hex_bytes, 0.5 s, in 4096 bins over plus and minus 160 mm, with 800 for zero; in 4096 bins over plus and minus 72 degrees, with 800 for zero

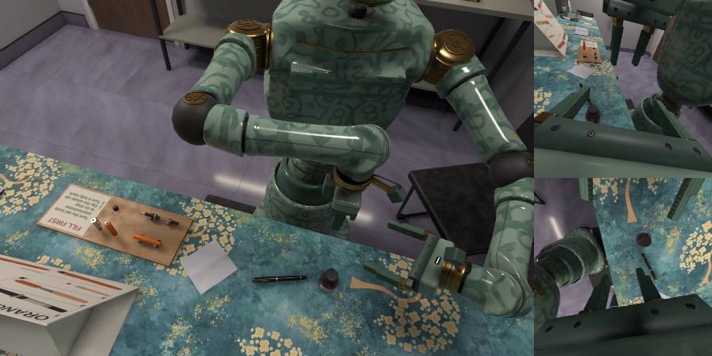R 168 589 362, -1 100 0, -23 0 -97, 46. L 260 611 301, -76 31 57, 60 0 80, 110. Base. Camera 1563, 2 79 61, 100 -3 0

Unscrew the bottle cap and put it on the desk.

7FF7F79F98008008009576207FF8A78037FD802000800800800
